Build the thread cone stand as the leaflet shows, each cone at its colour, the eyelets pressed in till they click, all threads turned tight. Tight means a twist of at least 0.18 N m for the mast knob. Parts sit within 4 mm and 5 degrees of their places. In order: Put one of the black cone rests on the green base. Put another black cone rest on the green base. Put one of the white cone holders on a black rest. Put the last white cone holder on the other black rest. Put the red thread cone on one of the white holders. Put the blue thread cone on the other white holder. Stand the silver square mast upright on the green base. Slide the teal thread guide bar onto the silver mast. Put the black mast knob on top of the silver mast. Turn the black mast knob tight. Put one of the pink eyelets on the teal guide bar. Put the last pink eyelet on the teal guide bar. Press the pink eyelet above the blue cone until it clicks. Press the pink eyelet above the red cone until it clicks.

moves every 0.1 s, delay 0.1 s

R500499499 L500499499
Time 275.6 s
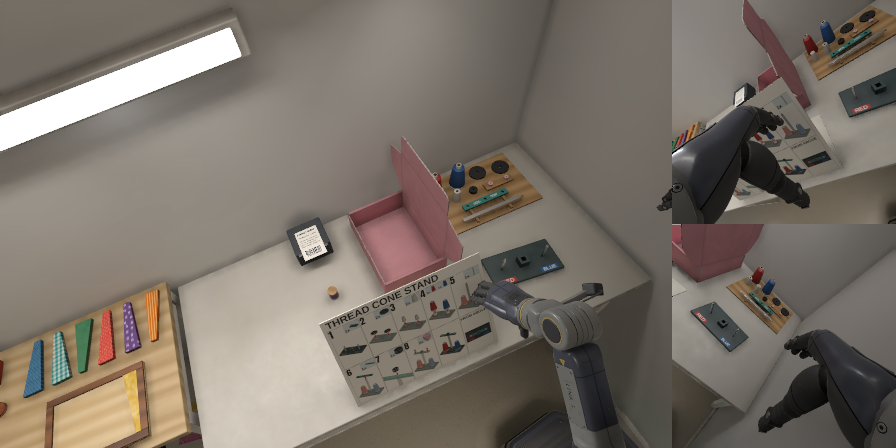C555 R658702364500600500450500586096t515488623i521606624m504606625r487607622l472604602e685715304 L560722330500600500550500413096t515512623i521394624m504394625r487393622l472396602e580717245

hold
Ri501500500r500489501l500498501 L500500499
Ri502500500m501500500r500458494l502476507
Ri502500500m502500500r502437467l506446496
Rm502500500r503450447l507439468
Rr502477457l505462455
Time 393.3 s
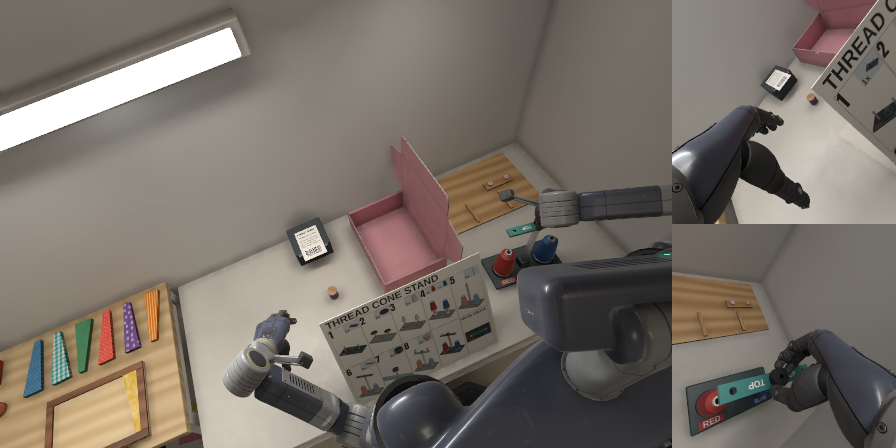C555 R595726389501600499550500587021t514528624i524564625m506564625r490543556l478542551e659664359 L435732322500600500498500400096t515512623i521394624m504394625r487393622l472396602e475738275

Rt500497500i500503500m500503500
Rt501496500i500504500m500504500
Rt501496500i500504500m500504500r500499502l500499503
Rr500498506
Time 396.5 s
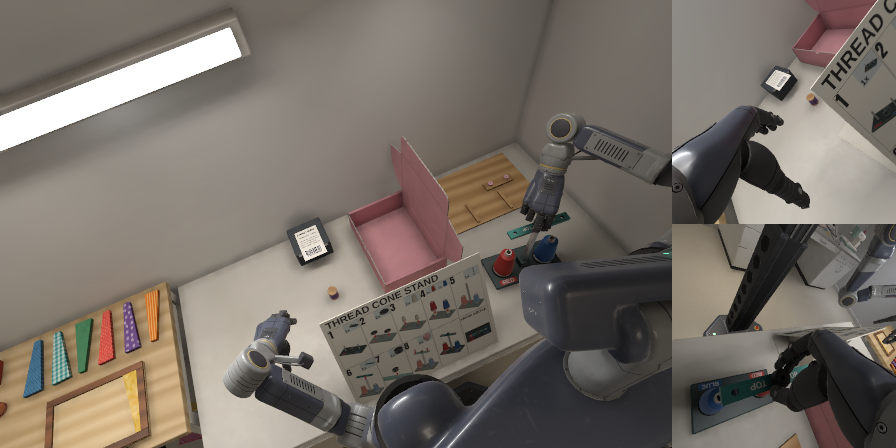C555 R595726389501600499456500410022t515528625i524564626m506566625r490540566l479540559e657672362 L435731321500600500498500400096t515512623i521394624m504394625r487393622l472396602e476737274

R501500499501536500500
R501499499501546500500i499494498m500493497r500500497e526502462
R501499498500551500500t503514495m499492497r500500497l501501498e525497458
R500500498500553500500t503516494i499493498m499491496l501501498
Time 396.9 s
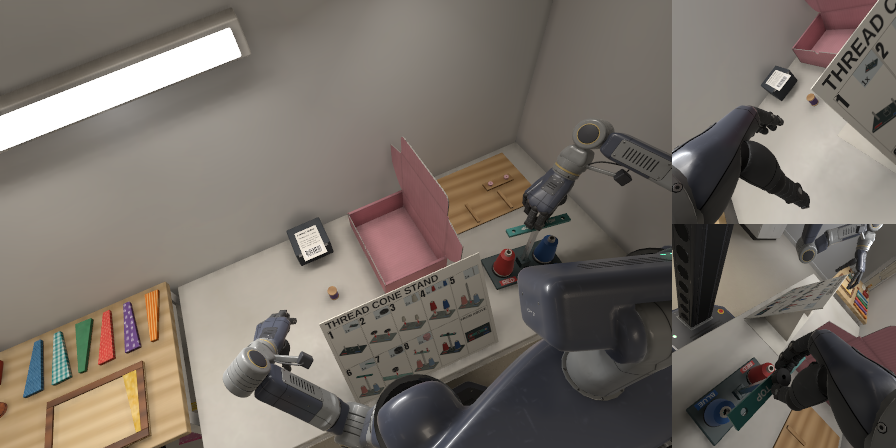C555 R596726389501600500414501448019t514530624i524563625m507566625r490540562l479540556e665672351 L435731322500600500498500400096t515512623i521394624m504394625r487393622l472396602e475737275

R500500499501553500500t503516495m499491497r500500497l501501498e519491454
R500499500501553500500l500500498
R500499499501548500500r500501497l500500498e509472465
R500499498501541500500
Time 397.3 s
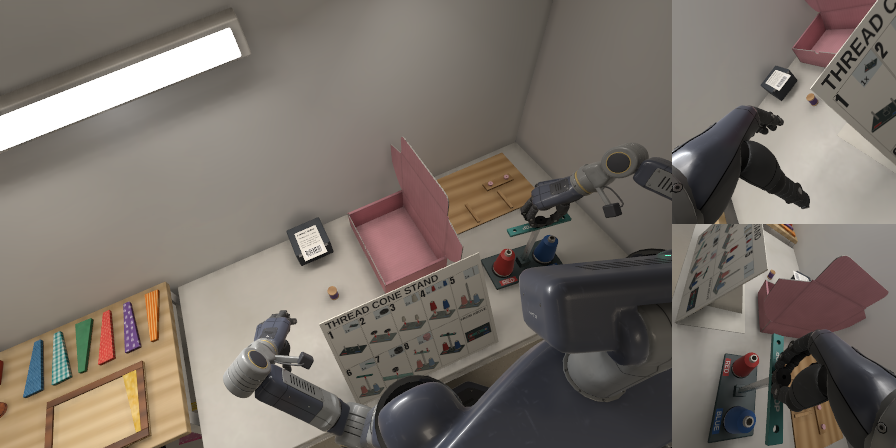C555 R596726389501600499405501532019t515531624i524563625m506565625r490540559l479541553e675664329 L435731322500600500498500400096t515512623i521394624m504394625r487393622l472396602e475737275

R500499499501537500500r500501498l500501498
R500499499501535500500e495467494
R500499499500532500500e496483500
R499499499500531500500r499501499e498495506
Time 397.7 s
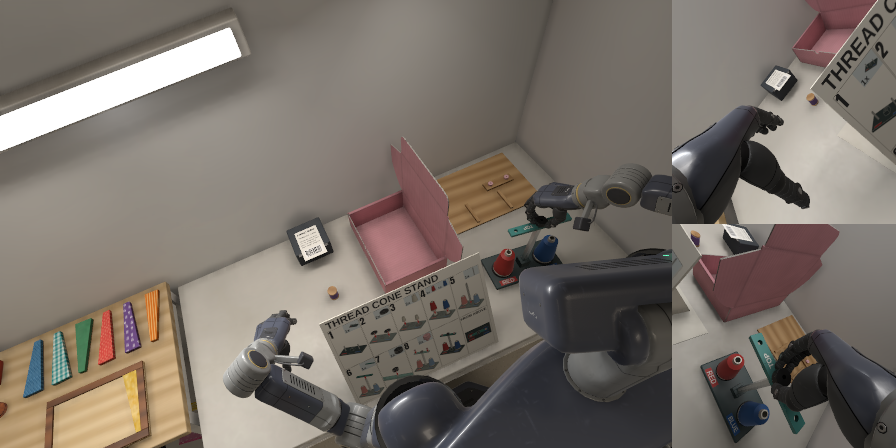C555 R596726388501600499434501575019t515531624i524563625m506565625r490541557l478542551e674652325 L435732322500600500498500400096t515512623i521394624m504394625r487393622l472396602e475738275

R500499499500531500500
R501499499500534500500
R500499500501536500500r500502499
R500499500501540500500e490513542
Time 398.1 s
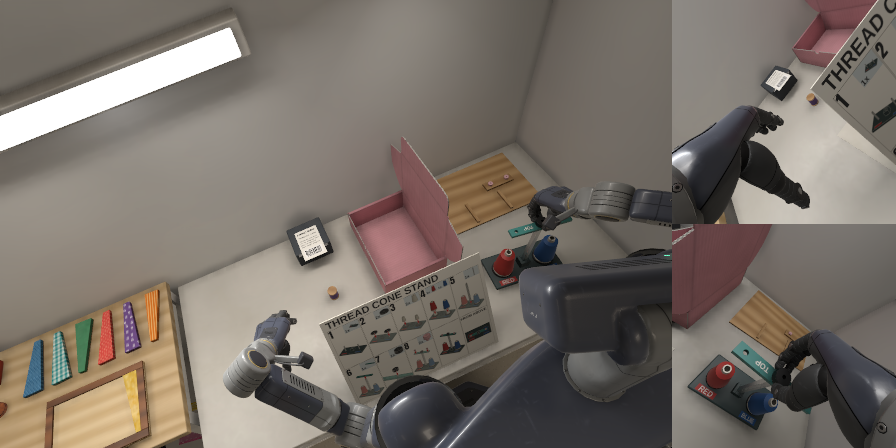C555 R596726388501600499477501597019t515531624i524563625m506565625r490542556l478542551e672656333 L435731322500600500498500400096t515512623i521394624m504394625r487393622l472396602e475737275

R500499500501546500500
R500499500501546499500e470508563
R500499500500539499500
R500498499500528499500t501510497i499496499m500495498
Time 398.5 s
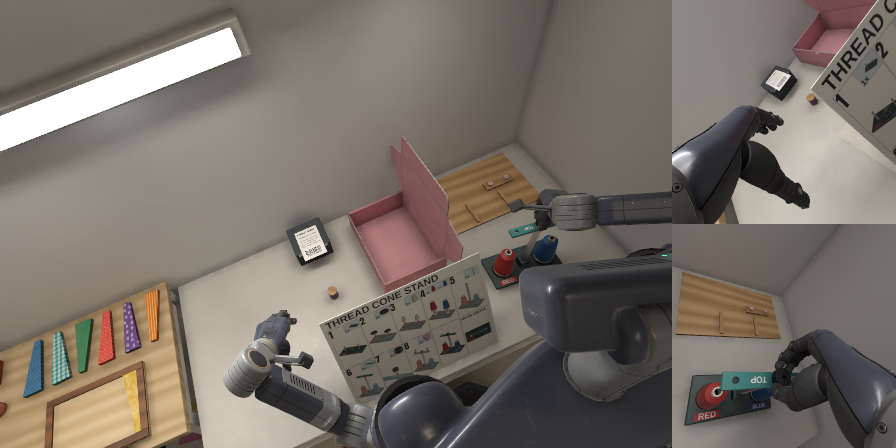C555 R596726389500600500533500594019t515531624i524563625m506565625r490543556l478542551e665659351 L435731322500600500498500400096t515512623i521394624m504394625r487393622l472396602e475737275

R500499498500514500500t500502500i500499500m500499500
Rt500499500i500501500m500501500
Rt500498500i500503500m500502500
Rt501497500i500504500m500504500
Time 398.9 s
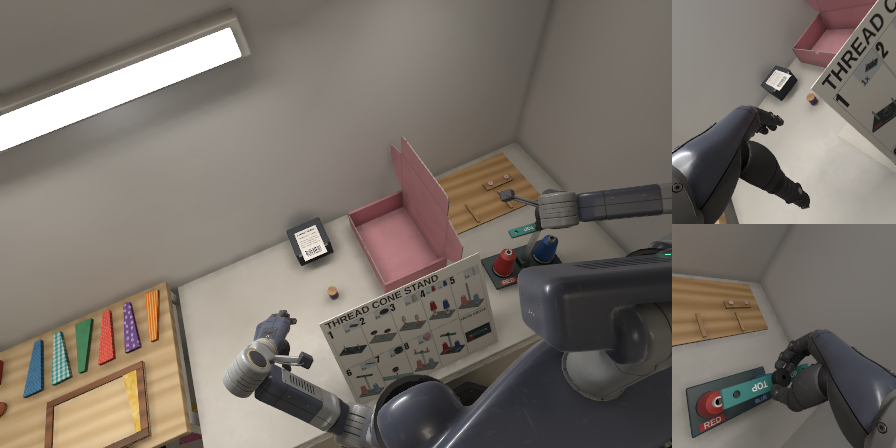C555 R595726388500600500550500586022t514529624i524564625m506567626r490543556l478542551e659661359 L435731321500600500498500400096t515512623i521394624m504394625r487393622l472396602e475738275

Rt501495500i500505500m500504500r500499501l500499501
Rm500502500r500499502l501498503
Rt500497500r500498506l501498505
R501499499500498500500i500501500r500499504
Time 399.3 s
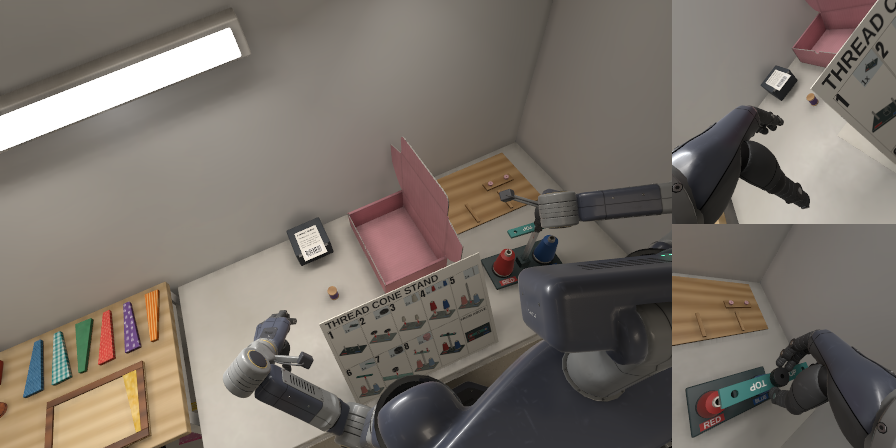C555 R595726389500600500550500586031t515524624i524569625m506571626r490542558l479540553e658661359 L435731322500600500498500400096t515512623i521394624m504394625r487393622l472396602e475738275

R501499499500486500500i500501500r500497504e510493485
R500500499500471500500r500498504l500500502
R501500498500460500500e528491450
R501500498499454500500l500500502
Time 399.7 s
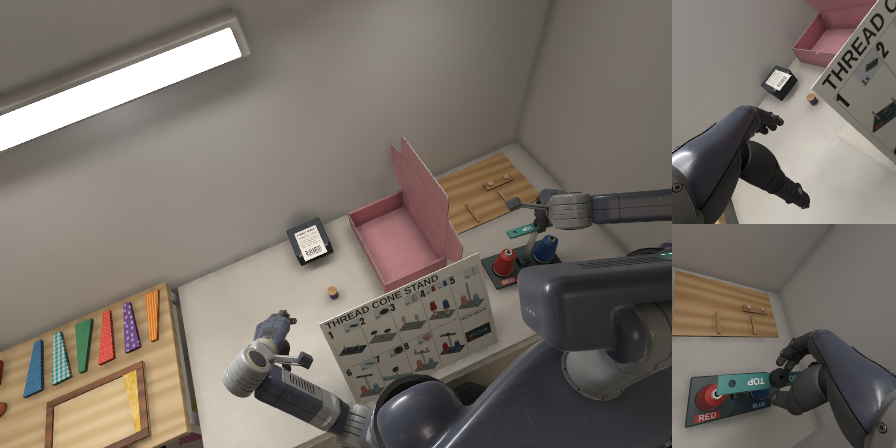C555 R595726389501600499523501597032t515523624i524570625m506570626r490539564l479539557e663659353 L435731322500600500498500400096t515512623i521394624m504394625r487393622l472396602e475737275

R501499498500456500500r500501501l500500502e519488446
R500499499500463501500r500501501
R500499500500467501500r500501501
R500499500500468501500e504495479
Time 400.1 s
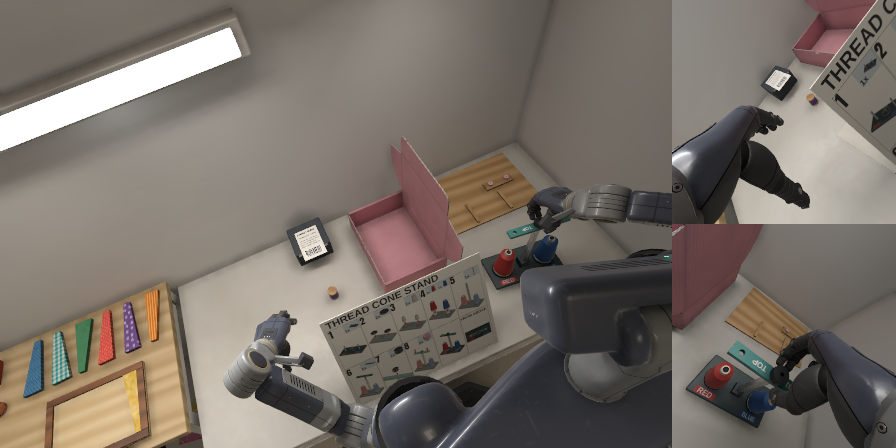C555 R595726388502600499463502593032t515523624i524570625m506570626r490540565l478539559e672654332 L435731321500600500498500400096t515512623i521394624m504394625r487393622l472396602e475737275

R501499500500469501500
R501499500500470501500
R501500499500469500500
R500500499500464500500
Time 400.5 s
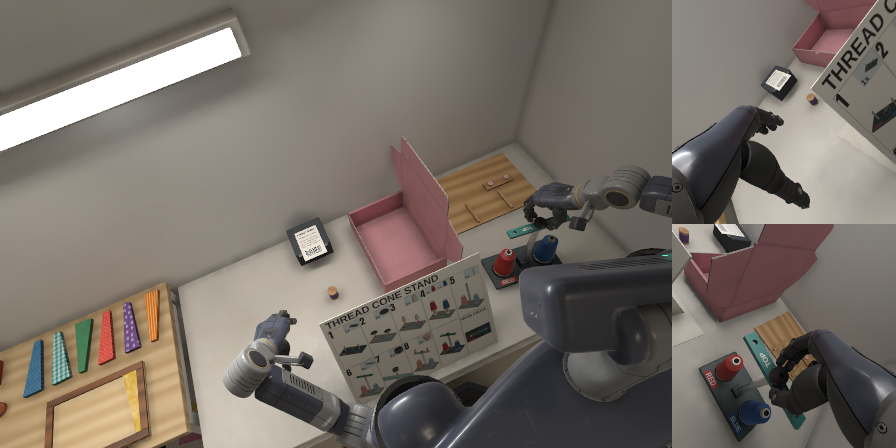C555 R596726389501600499422502563032t515523624i524570625m506570626r490540566l478539559e675656326 L435731322500600500498500400096t515512623i521394624m504394625r487393622l472396602e475737275

R499499499500460501500
R499499499500457501500
R500500499500452500500e492523533
R500500499500448500500
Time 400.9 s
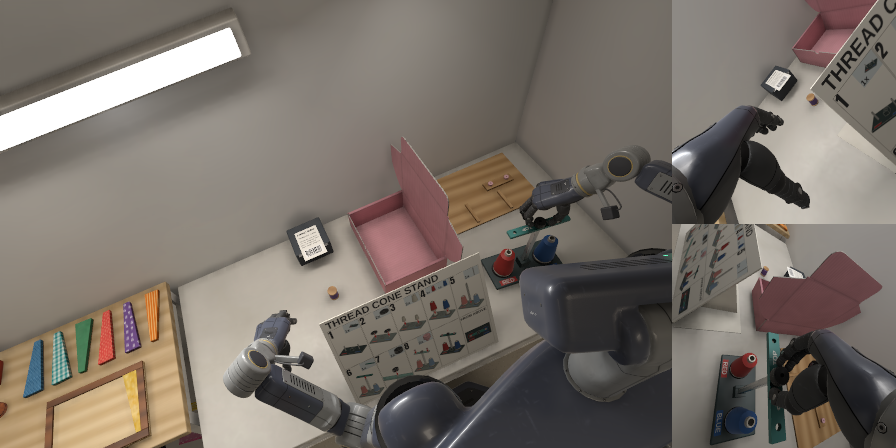C555 R596726389500600499401501513032t515523624i524570625m506570626r490540566l478539559e674669331 L435731322500600500498500400096t515512623i521394624m504394625r487393622l472396602e475737275

R500499499500447500500e480507548
R500500498500448500500
R500499498500448499500e473497546
R500499498500453499500t500505500i500496500m500495500
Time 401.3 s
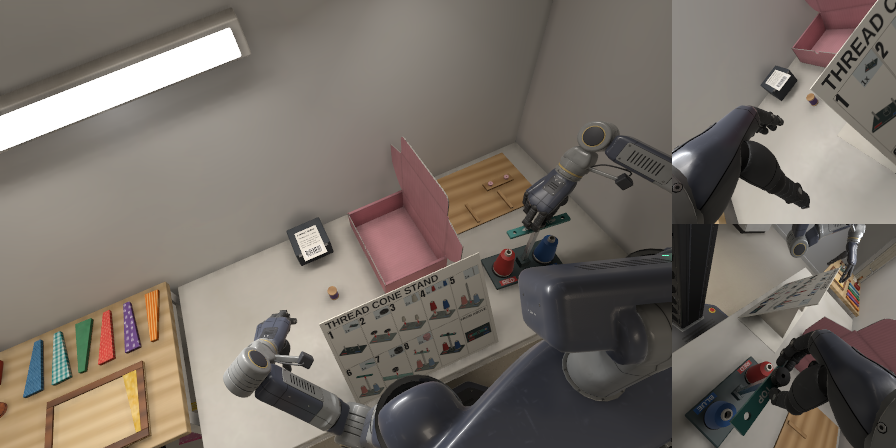C555 R596726389500600500421500439032t515523624i524570625m506570626r490540566l478539559e666674349 L435731322500600500498500400096t515512623i521394624m504394625r487393622l472396602e475738275

R500499499500462499500e477496530
R500500499500476500500t500505500i500496500m500495500
R501500499500490500500t500505500i500496500m500494500
Rt499500500i500496500m500499500
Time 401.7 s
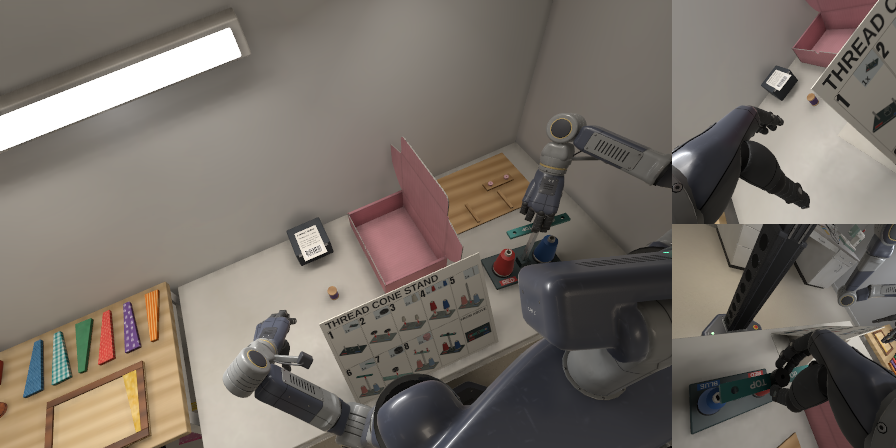C555 R595726389500600500458500409023t515528625i524566625m506566626r490540566l478539559e657672362 L435731322500600500498500400096t515512623i521394624m504394625r487393622l472396602e476737274

R501499499500501499500i500496500
R500500499500508499500t500500499i500495500
R500500499500520500500t501506499i500499500m500497499e512500486
R500500499501533500500t502513497i499498499m500493498r500500498l501500499
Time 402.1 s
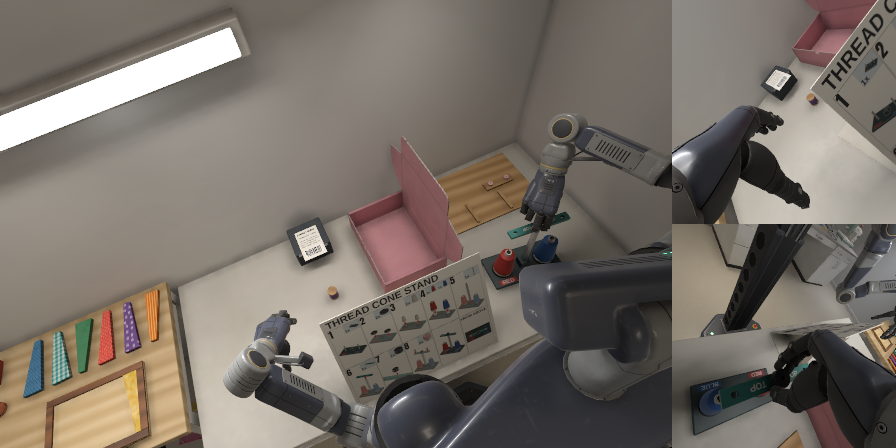C555 R595726389501600499451500413022t515527624i524562626m506565626r490540566l478539559e657673361 L435731322500600500498500400096t515512623i521394624m504394625r487393622l472396602e476737274

R501499498501544500500t502518495i499496498m500491497r500500497l501500497e524502466
R501499498501551500500t502518495i499493498m500490496
R501499499500553500500i499493498r500500497l501500497e525497453
R500499499501553500500r500500497
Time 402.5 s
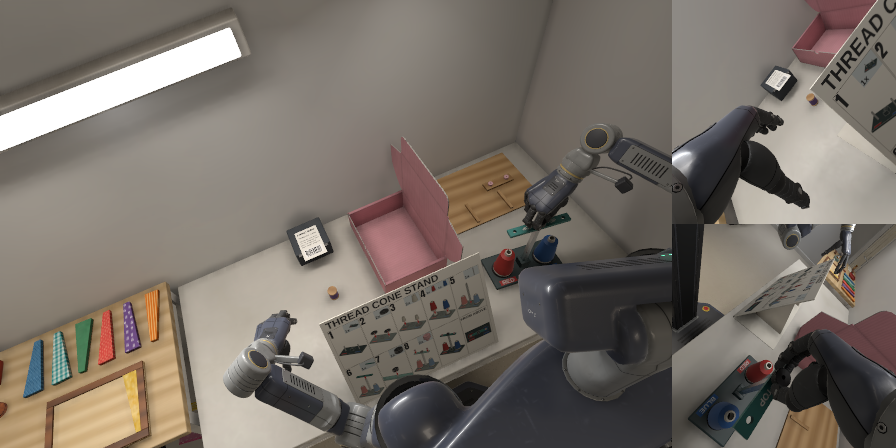C555 R596726389501600500407501463019t515530624i524562625m506565626r490540563l479539556e667673347 L435731322500600500498500400096t515512623i521394624m504394625r487393622l472396602e475738275

R500499499501553500500l500500498e515483457
R500499499501550500500r500500497l500500498
R500499499501544500500e504468475
R500499499501540500500r500501497l500501498e497454486
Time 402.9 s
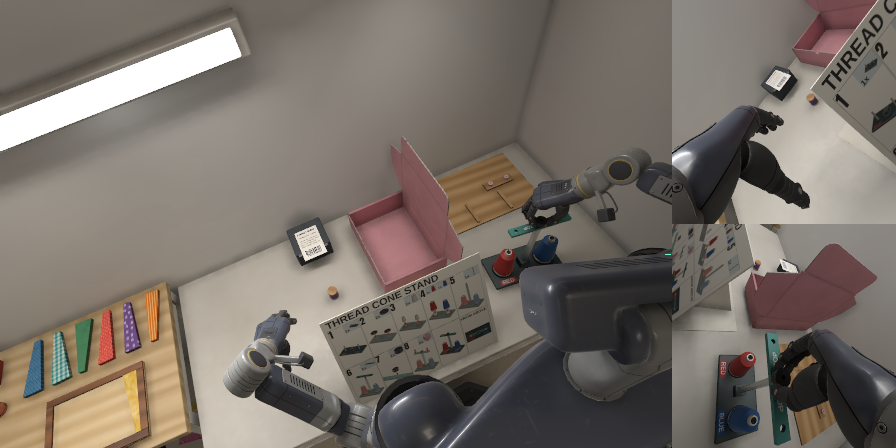C555 R596726389501600499407501537019t515530624i524562625m506565626r490540559l479539554e675667330 L435731321500600500498500400096t515512623i521394624m504394625r487393622l472396602e476737275

R500499499501536500500e494458494
R499499498500533500500e497483499
R499500498500531501500r499501499l500501499e499503504
R500500499501532500500
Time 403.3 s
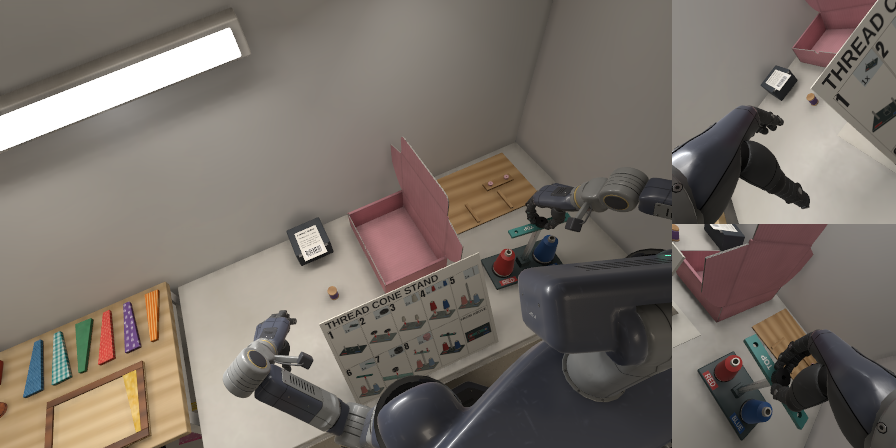C555 R595726388501600499438502578018t515530624i524562625m506565626r490541557l479540552e674653326 L435732322500600500498500400096t515512623i521394624m504394625r487393622l472396602e475737275

R501499499500535500500
R501499500500537500500r500501499l500501499
R500499501501541500500
R500499501501547500500
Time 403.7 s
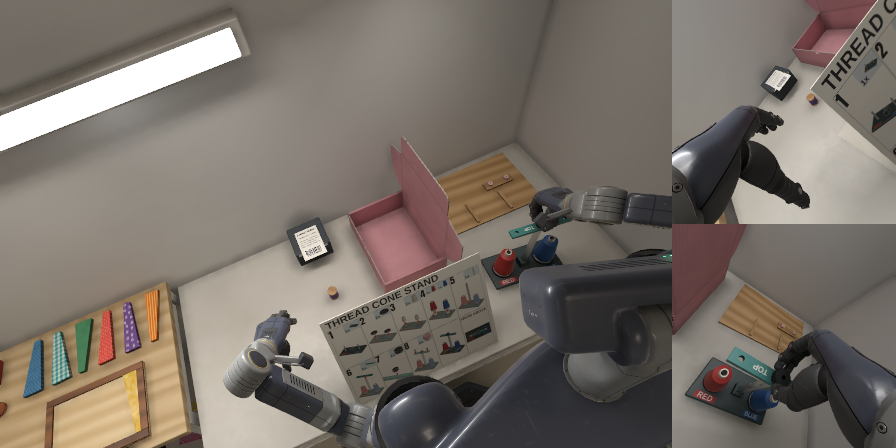C555 R596726388501600499486501599018t515530624i524562625m506565626r490542556l478542551e673657333 L435731322500600500498500400096t515512623i521394624m504394625r487393622l472396602e475738275

R500499500501546500500e469509562
R500499499501538499500
R500499499500526499500t501509498i499497499m500494498
R500499498499512499500t500501500i500499500m500499500
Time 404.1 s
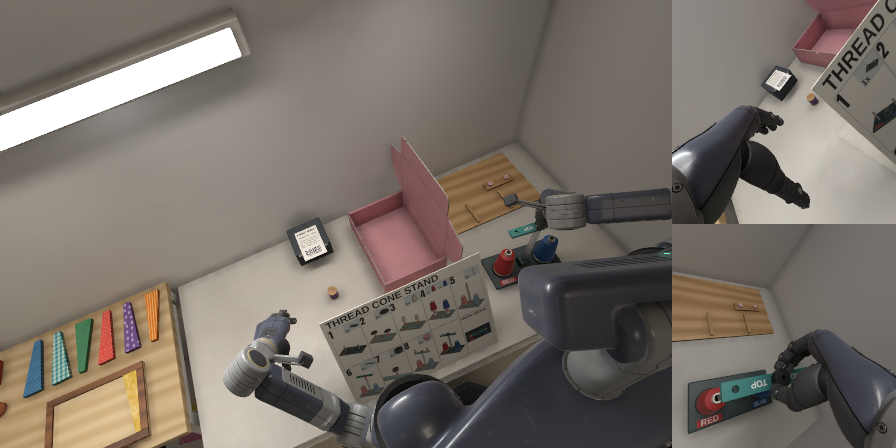C555 R595726389500600500544500590018t515530624i524562625m506565626r490542556l478542551e662662356 L435731322500600500498500400096t515512623i521394624m504394625r487393622l472396602e475737275

Rt500499500i500501500m500501500
R501500499500500500500t500498500i500503500m500503500
Rt500497500i500504500m500504500
R500500499t500495500i500506500m500505500r500499502l500499501
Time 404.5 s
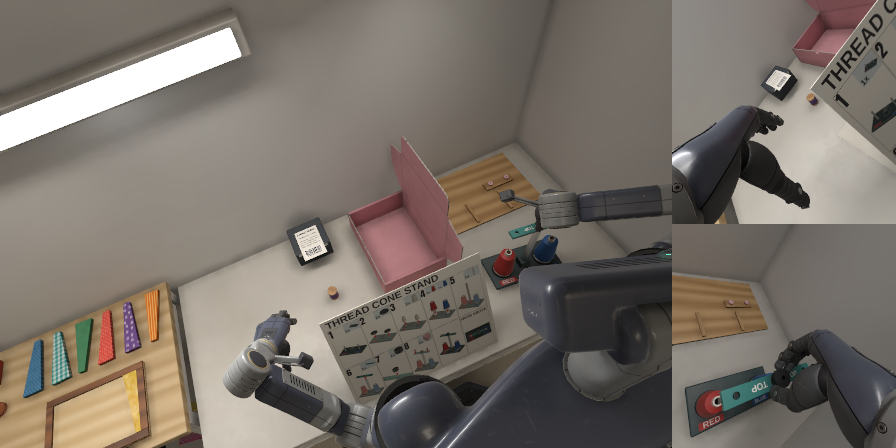C555 R596726389501600500550500587024t515527625i524564625m507567626r490542556l478542551e659663359 L435731321500600500498500400096t515512623i521394624m504394625r487393622l472396602e476737275

Rt500496500i500505500m500503499r500499504l500498504
Rl501498506
R500499499500494500500i500502500r500499506l500499504
R500499499500480500500l500500502e516492478
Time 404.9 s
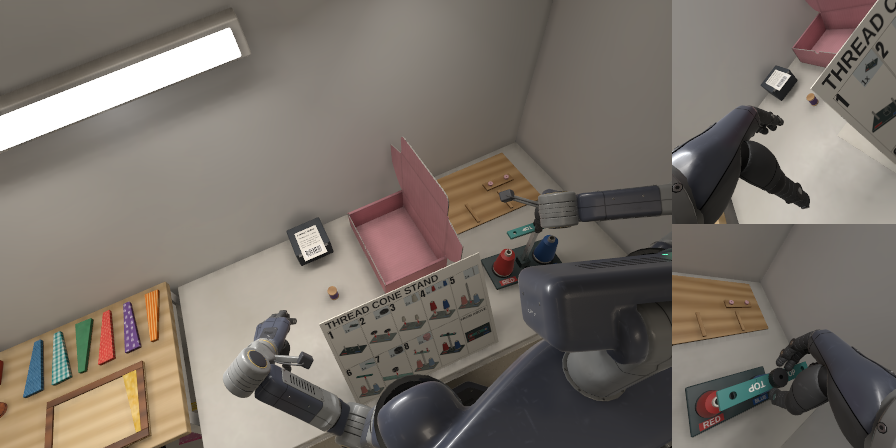C555 R595726389501600500549500587032t515523625i524570625m507571625r490541560l478540555e659663359 L435731322500600500498500400096t515512623i521394624m504394625r487393622l472396602e476737275

R501500499500467500500r500500504l500500502
R502500498500457500500r500500502e530490443
R501499498499454500500r500500502
R501499498500459501500l501500501
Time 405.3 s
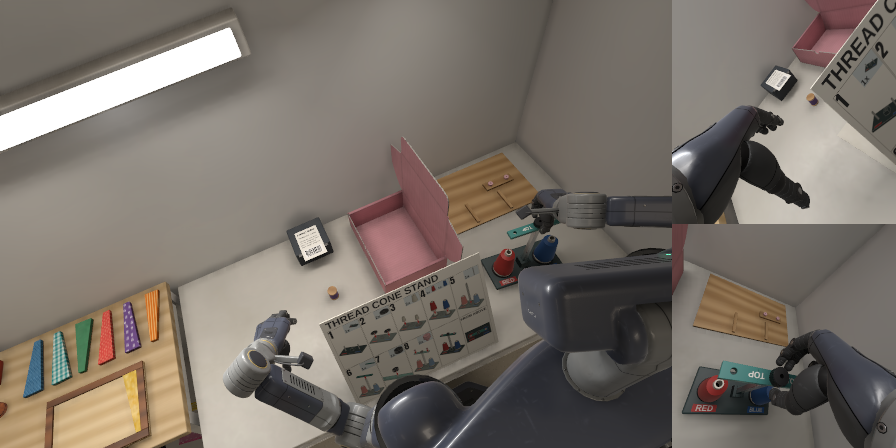C555 R596727388502600499499501600033t515523625i524570625m507571625r490540565l478540558e669660344 L435731321500600500498500400096t515512623i521394624m504394625r487393622l472396602e475737275

R500499500500465501500e508480465
R500499500500468501500
R500499500500469501500l500499501e501488484
R501499500500470501500
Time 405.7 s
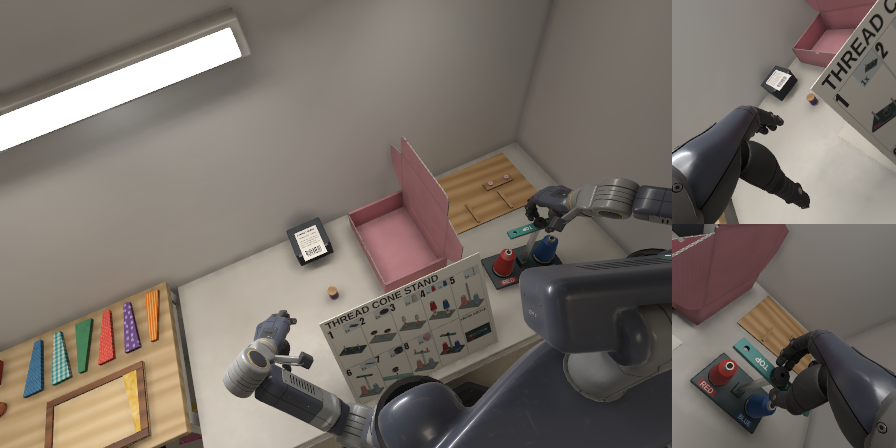C555 R595726388501600499449502586033t515523625i524570625m507571625r490540566l479540559e673652328 L435731322500600500498500400096t515512623i521394624m504394625r487393622l472396602e475737275

R501499500501470501500e504517495
R501499500501468500500e506536500
R500500499500464500500
R500500498499460500500
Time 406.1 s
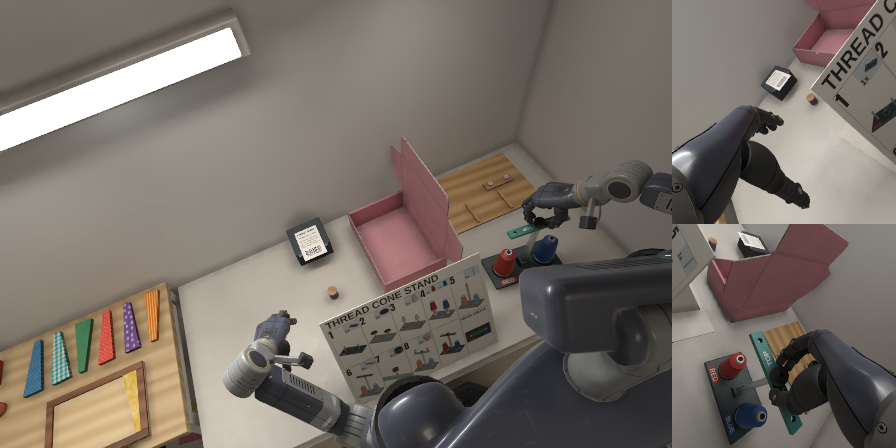C555 R596726389501600500416501554033t515523625i524570625m507571625r490540566l478539559e675659325 L435731321500600500498500400096t515512623i521394624m504394625r487393622l472396602e475737275

R500499498499455500500e494529528
R499499499500450500500e489519538
R499500499500448501500
R500500499500448500500e479507547
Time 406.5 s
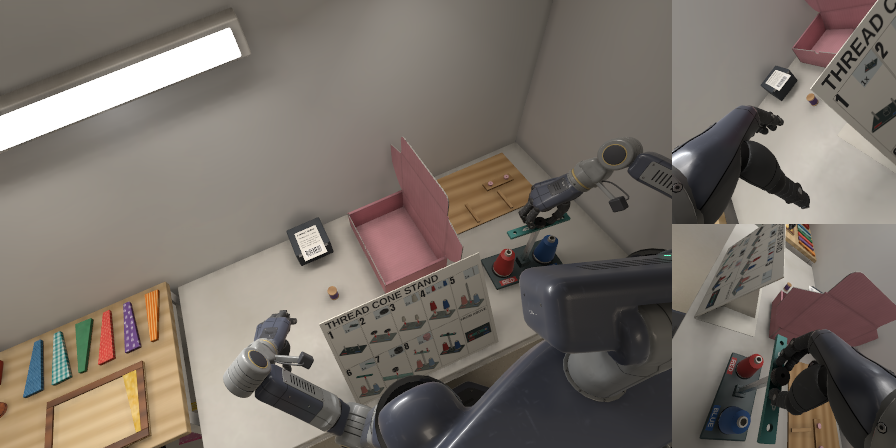C555 R596726389501600500401501487033t515523625i524570625m507571625r490540566l478539559e673672336 L435732322500600500498500400096t515512623i521394624m504394625r487393622l472396602e475738275

R500499499500447500500e475497548
R500499498500448500500t500503500i500498500m500498500
R500500498500456499500t500506500i500495500m500495500e474496537
R500499499500466499500
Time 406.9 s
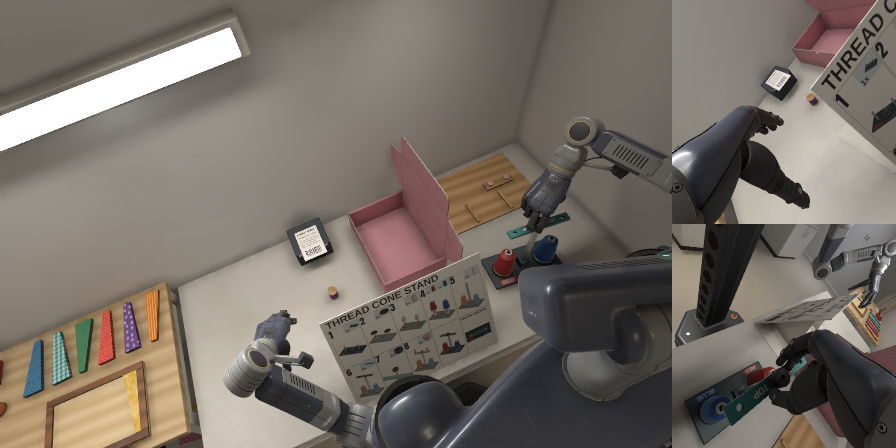C555 R595726389500600500438500422030t515524625i524569625m507570625r490540566l478539559e662674355 L435731322500600500498500400096t515512623i521394624m504394625r487393622l472396602e475738275

R501499499500480499500t500505500i500495500m500495500
Rt500505500i500495500m500495500
R501500498500500500500t500500499i500495500m499500500
R501500499500503500500t500502499i500499500m500499499
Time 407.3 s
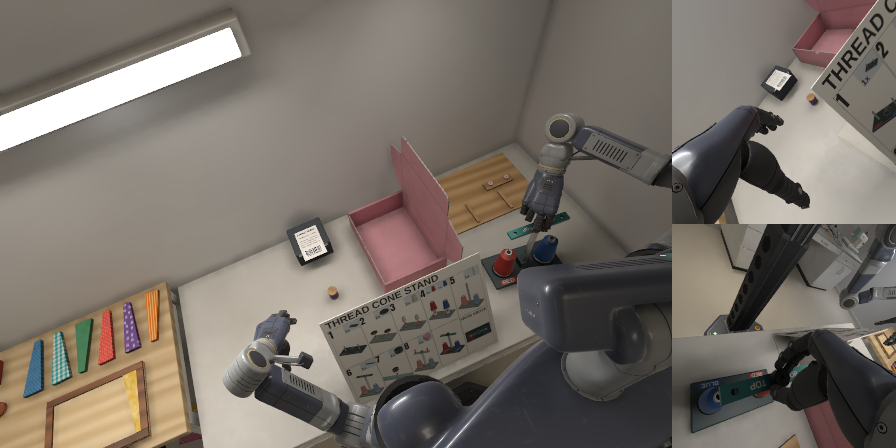C555 R595726389501600500459500409021t515528625i524564626m507565626r490540566l478539559e657673362 L435731322500600500498500400096t515512623i521394624m504394625r487393622l472396602e475738275

R500500499500512500500t501509498i499498499m500496499
R500500499500523500500t501516496i499496498m500493498r500500497l501501498e514501483
R501500499501536500500i499495498
R501500499501547499500r500500497l501501497e525502463
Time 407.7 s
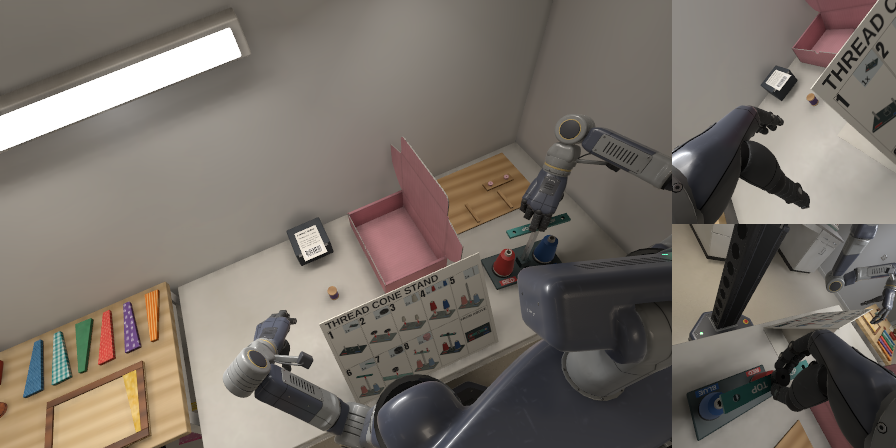C555 R595726389501600499438500422019t515530624i524563625m506565626r490540564l479539558e660673359 L435731322500600500498500400096t515512623i521394624m504394625r487393622l472396602e475738275

R501500498501552500500t502514496i499494498m499492497r500500497e525499457
R501500499501553500500t503516495i499493498m499491496l500500498
R500499499501553500500t503518495m500490496r500500497l500500498e519491454
R500499499501552500500l500500498
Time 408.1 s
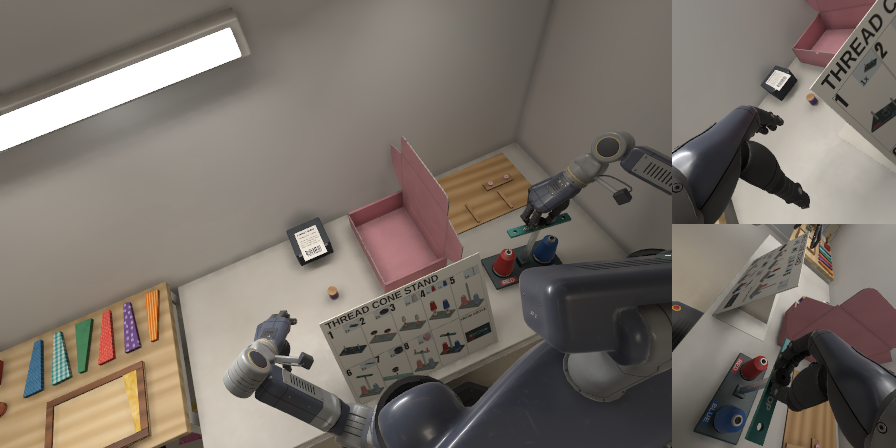C555 R596726389501600500400501498019t515530624i524563625m506565625r490540561l479540555e673672336 L435731321500600500498500400096t515512623i521394624m504394625r487393622l472396602e475737275

R500499499501547500500m500491497r500501497l500501498e508475468
R500499499501541500500l500501498e504466477
R500500499501538500500e497452488
R500500499500534500500r500501498l500501498e493457498
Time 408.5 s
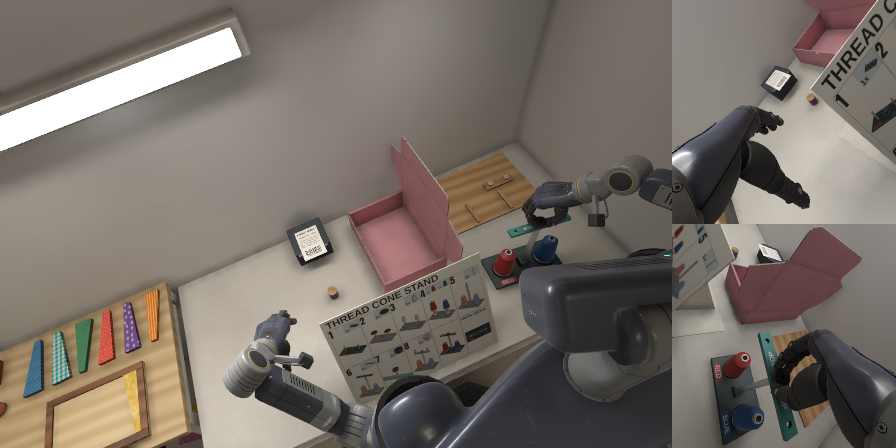C555 R596726389501600500415501553019t515530624i524563625m506565625r490541558l478541553e675663327 L435731321500600500498500400096t515512623i521394624m504394625r487393622l472396602e475737275

R500500498500531500500e496479501
R500500499500531501500
R501500499500532501500r499501499
R501500500500534500500
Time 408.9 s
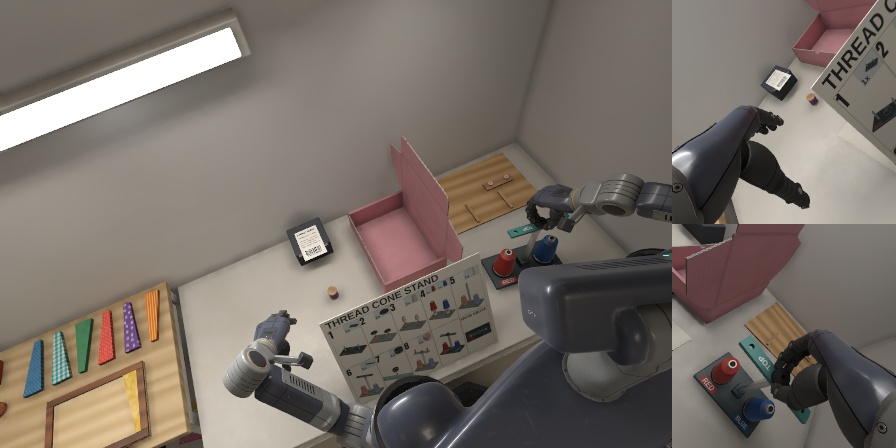C555 R596726388501600499448501586019t515530624i524563625m506565625r490542556l478542551e673651326 L435731322500600500498500400096t515512623i521394624m504394625r487393622l472396602e475737275

R500499500501536499500
R500499500501541500500e488514544
R500499500501546500500
R500499500501545500500e469510561
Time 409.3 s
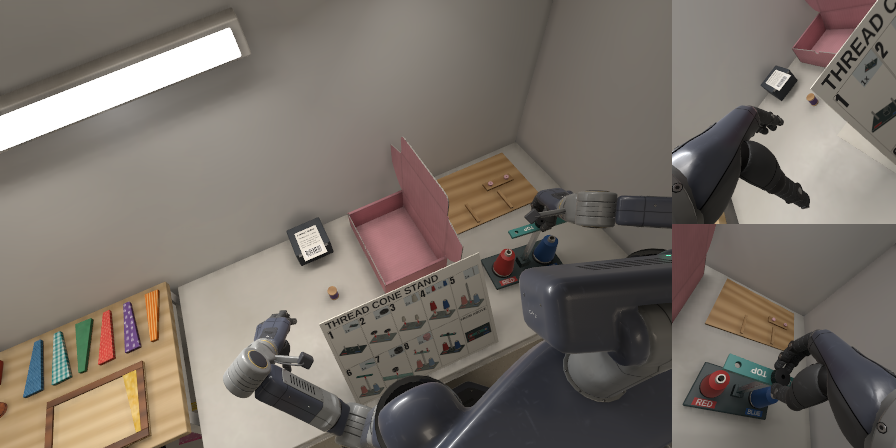C555 R596726388500600499503501600019t515531624i524563625m506565626r490542556l478542551e671656339 L435731322500600500498500400096t515512623i521394624m504394625r487393622l472396602e475737275

R499499500500539499500
R500499499500527499500t501509498i499496499m500494498
Rt500501500i500499500m500499500
Rt500499500i500501500m500501500
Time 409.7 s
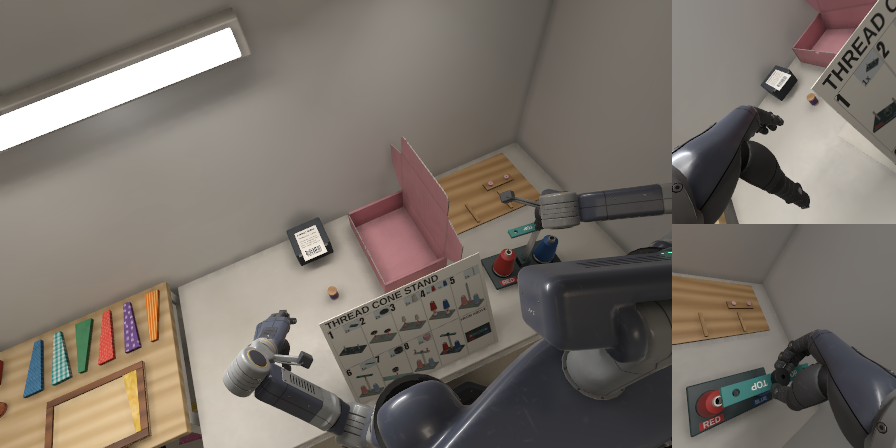C555 R595726389501600500550500587020t515530625i524563625m507566626r490542556l478542551e659661359 L435732322500600500498500400096t515512623i521394624m504394625r487393622l472396602e476737275

R501500498t500498500i500503500m500503500
Rt500497500i500504500m500504500
R500500500t500494500i500506500m500505500r500499502l500499501
Ri500504500m500502499r500499504l501498503
